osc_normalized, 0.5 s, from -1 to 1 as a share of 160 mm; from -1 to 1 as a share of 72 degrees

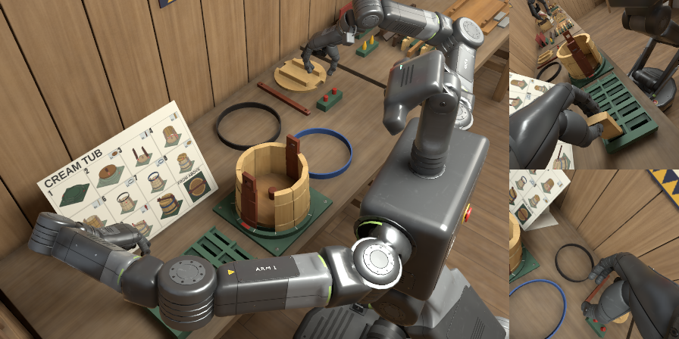R 401 -330 302, 0 0 -100, 99 16 0, 40, tips 15 20 124, 24 74 126, 6 74 125, -10 40 66, -22 39 59. L 486 381 203, -21 2 -98, 22 97 -3, 9, tips 15 -35 124, 24 -59 125, 7 -60 125, -9 -40 59, -21 -40 53. Base. Camera -66 707 1146, 38 -55 -74, -85 -53 -4

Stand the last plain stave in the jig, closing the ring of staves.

[0.000, 0.000, 0.000, 0.000, 0.000, 0.000, 0.17, 0.000, 0.000, 0.000, 0.000, 0.000, 0.000, 0.000, 0.000, 0.000, 0.000, 0.000, 0.000, 0.000, 0.000, 0.000, -0.218, -0.398, 0.064, -0.002, 0.005, -0.414, 1.00, 0.000, 0.020, 0.009, 0.000, -0.006, 0.003, -0.002, -0.014, 0.005, -0.006, -0.009, -0.011, -0.002, -0.006, -0.006, 0.000, 0.000, 0.000]
